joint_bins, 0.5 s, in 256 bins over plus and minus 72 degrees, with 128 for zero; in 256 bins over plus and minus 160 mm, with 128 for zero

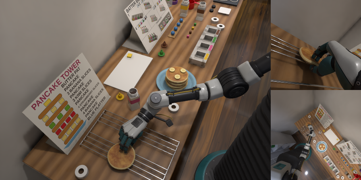R joints 40 1 46 68 -41 -75, 685 -79 902, 44 36 -82, 63 52 57, 19, tips 15 28 125, 24 63 126, 6 61 126, -10 40 66, -21 39 60. Torso joints 455. Base. Camera 667 312 1760, -5 -63 -77, -99 13 -4

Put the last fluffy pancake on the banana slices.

126 128 132 126 127 131 0 128 135 128 128 121 128 128 121 128 128 128 128 128 128 128 128 128 128 128
